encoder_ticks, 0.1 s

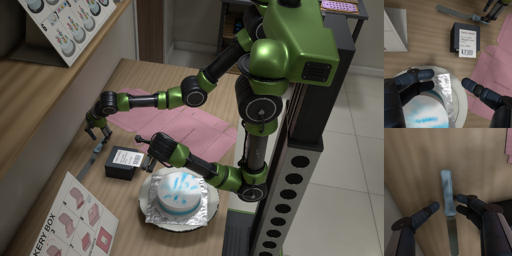R joints -18 33 57 -19 -54 -149, 703 -53 52, 0 1 -100, -99 12 0, 30, tips 0 -24 144, 12 23 145, -12 22 145. L joints 10 -12 137 55 -105 95, 418 159 205, 36 -17 -92, -6 -99 16, 45, tips 0 31 129, 12 -31 130, -12 -30 131. Torso joints 668. Base. Camera 160 1051 1221, 9 -73 -68, -98 -17 5
1848,2423,2695,1833,1436,352,30,0,-24,144,12,23,145,-12,22,145,2162,1912,3603,2677,856,3128,45,0,31,129,12,-31,130,-12,-30,131,668,0,0,2048

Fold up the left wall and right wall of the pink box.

1848,2417,2766,1848,1372,326,39,0,-30,146,12,28,146,-12,27,147,2162,1913,3602,2676,856,3128,44,0,31,129,12,-31,130,-12,-30,131,668,0,0,2048
